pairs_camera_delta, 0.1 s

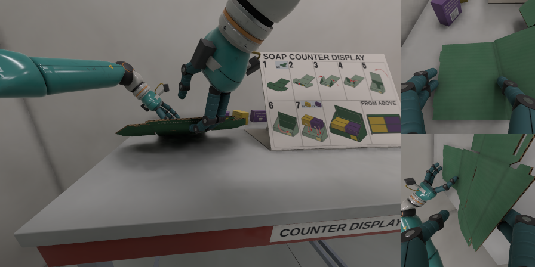R -21 -53 281, -45 47 76, 42 86 -28, 66, tips 0 -42 146, 12 41 147, -12 41 146. L -102 -42 533, 63 65 43, 17 43 -89, 105, tips 0 61 147, 12 -61 147, -12 -61 147. Base. Head 7 19. Camera 160, 0 -95 -32

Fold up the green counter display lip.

R: position x=+0 y=+0 z=+0 grip=-1 thumb thumb_x=+0 thumb_y=+0 thumb_z=+0 index index_x=+0 index_y=-1 index_z=+0 middle middle_x=+0 middle_y=+0 middle_z=+0 | L: position x=+1 y=+7 z=+1 rotation rx=+1.3 ry=-0.3 rz=+0.3 grip=-10 thumb thumb_x=+0 thumb_y=-7 thumb_z=+0 index index_x=+0 index_y=+7 index_z=+1 middle middle_x=+0 middle_y=+5 middle_z=+1 | base forward=+0 left=+0 turn_left=+0.0
